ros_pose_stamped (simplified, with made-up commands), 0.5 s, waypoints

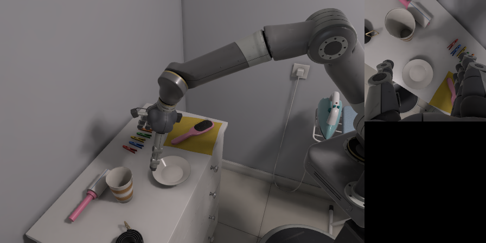R 375 651 171, 16 33 -93, 98 -17 11, 152, tips 0 -93 176, 30 91 178, 0 91 178, -30 91 178. Camera -317 764 829, 73 -25 -63, -35 -94 -4
pose: {position: {x: 0.3747, y: 0.6511, z: 0.1707}, orientation: {x: -0.746, y: -0.639, z: -0.173, w: 0.076}}
gripper: {position: 0.1523}
thumb: {thumb_x: 0.0000, thumb_y: -0.0925, thumb_z: 0.1757}
index: {index_x: 0.0303, index_y: 0.0908, index_z: 0.1783}
middle: {middle_x: 0.0000, middle_y: 0.0907, middle_z: 0.1781}
ring: {ring_x: -0.0303, ring_y: 0.0906, ring_z: 0.1778}

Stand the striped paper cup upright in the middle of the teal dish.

pose: {position: {x: 0.3155, y: 0.7280, z: 0.1732}, orientation: {x: -0.790, y: -0.569, z: -0.184, w: 0.132}}
thumb: {thumb_x: 0.0000, thumb_y: -0.0927, thumb_z: 0.1757}
index: {index_x: 0.0303, index_y: 0.0907, index_z: 0.1780}
middle: {middle_x: 0.0000, middle_y: 0.0905, middle_z: 0.1776}
ring: {ring_x: -0.0303, ring_y: 0.0905, ring_z: 0.1779}
